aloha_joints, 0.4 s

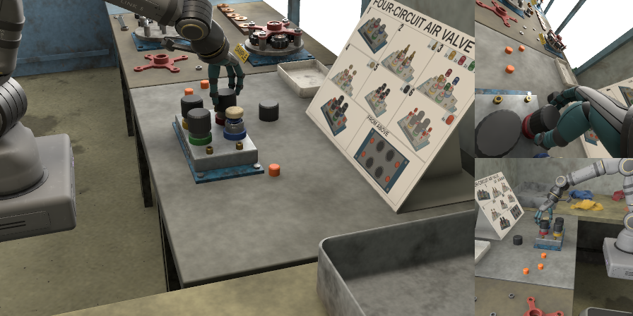R joints 24 14 20 104 32 41 -66, 513 37 103, -1 -1 -100, 77 64 -1, 54, tips 13 6 104, 20 72 105, 5 73 105. Torso joints 510. Base. Camera 253 -1029 562, 22 84 -49, 96 -27 -2
[0.417, 0.237, 0.350, 1.813, 0.560, 0.717, -1.150, 0.67, 0.013, 0.006, 0.104, 0.020, 0.072, 0.105, 0.005, 0.073, 0.105, 0.510, 0.000, 0.000, 0.000]

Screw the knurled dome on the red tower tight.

[0.425, 0.665, 0.454, 1.234, 0.364, 1.443, -1.833, 0.68, 0.012, 0.005, 0.104, 0.020, 0.073, 0.105, 0.005, 0.074, 0.105, 0.510, 0.000, 0.000, 0.000]
